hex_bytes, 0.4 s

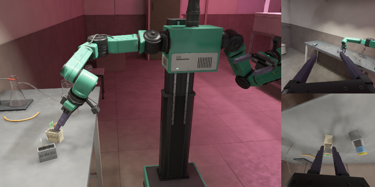R -314 437 767, -55 82 12, -22 0 -98, 27. L 395 218 820, -85 7 -53, -52 -30 80, 80. Camera 510, 0 37 93, 100 0 0

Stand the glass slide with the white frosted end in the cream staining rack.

7CE8017B1800800800756800800800800800800000
